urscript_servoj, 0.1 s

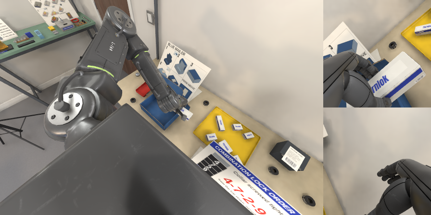R joints 36 72 -20 117 80 -55 5, 522 -280 1305, 29 18 -94, 81 47 34, 81, tips 13 -10 103, 18 89 104, 3 90 105, -11 90 102, -24 88 86. L joints 99 46 -138 139 20 -70 117, 386 159 1077, 0 -1 -100, -100 1 0, 35, tips 12 -16 105, 17 -63 106, 3 -64 105, -11 -63 102, -23 -62 91. Torso joints 945. Base. Head 42 60. Camera 104 43 1598, 37 33 -87, 67 -75 0
servoj([0.6247, 1.2516, -0.3531, 2.0436, 1.3904, -0.9529, 0.0882]) # right
rq_move(0) # right
set_thumb([0.013, -0.010, 0.103]) # right
set_index([0.018, 0.089, 0.104]) # right
set_middle([0.003, 0.090, 0.105]) # right
set_ring([-0.011, 0.090, 0.102]) # right
set_little([-0.024, 0.088, 0.086]) # right
servoj([1.7212, 0.7958, -2.4148, 2.4233, 0.3476, -1.2298, 2.0377]) # left
rq_move(143) # left
set_thumb([0.012, -0.016, 0.105]) # left
set_index([0.017, -0.063, 0.106]) # left
set_middle([0.003, -0.064, 0.105]) # left
set_ring([-0.011, -0.063, 0.102]) # left
set_little([-0.023, -0.062, 0.091]) # left
set_torso([0.945])
set_base([0.000, 0.000, 0.0000])
set_head([0.7297, 1.0471])

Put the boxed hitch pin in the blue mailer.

servoj([0.6218, 1.2554, -0.3543, 2.0458, 1.3899, -0.9484, 0.0897]) # right
set_middle([0.003, 0.089, 0.105]) # right
servoj([1.5522, 1.0242, -2.4170, 2.3756, 0.1324, -1.1157, 1.8853]) # left
rq_move(191) # left
set_thumb([0.013, -0.034, 0.101]) # left
set_index([0.018, -0.052, 0.103]) # left
set_middle([0.003, -0.061, 0.104]) # left
set_ring([-0.010, -0.061, 0.101]) # left
set_little([-0.023, -0.061, 0.091]) # left
set_torso([0.946])
set_base([0.000, 0.000, 0.0001])
set_head([0.7276, 1.0473])
